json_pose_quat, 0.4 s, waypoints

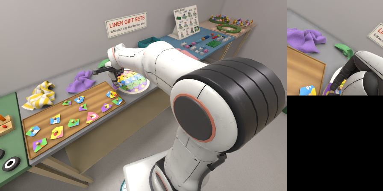R 613 125 85, 6 0 -100, 99 15 6, 0, tips 21 51 176, 23 79 178, 9 64 89, -14 60 80, -31 60 72. Base. Camera 16 132 583, 64 -21 -74, -31 -95 0
{"arm": {"position": [0.613, 0.125, 0.085], "rotation": [0.023, 0.653, 0.757, 0.022], "gripper": 0.000, "thumb": [0.021, 0.051, 0.176], "index": [0.023, 0.079, 0.178], "middle": [0.009, 0.064, 0.089], "ring": [-0.014, 0.060, 0.080], "little": [-0.031, 0.060, 0.072]}, "base": [0.000, 0.000, 0.000]}

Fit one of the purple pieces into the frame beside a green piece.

{"arm": {"position": [0.602, 0.084, 0.084], "rotation": [0.018, 0.460, 0.887, 0.028], "thumb": [0.022, 0.060, 0.174], "index": [0.024, 0.071, 0.175], "little": [-0.030, 0.059, 0.072]}}
